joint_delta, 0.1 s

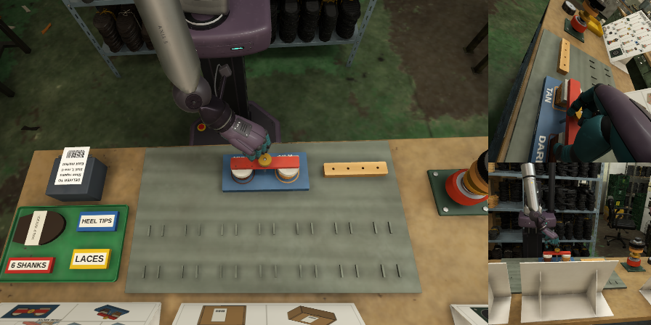R joints 12 34 15 125 -108 -28 42, 408 121 966, 0 0 -100, 33 94 0, 31, tips 15 13 124, 16 75 125, 7 44 74, -10 40 66, -21 39 60. Torso joints 788. Base. Camera 735 142 1634, -39 -6 -92, 0 100 -7

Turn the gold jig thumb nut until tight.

R461517487456447483547502t500500500i500505500m500500500r500500500l500500500 B500500500
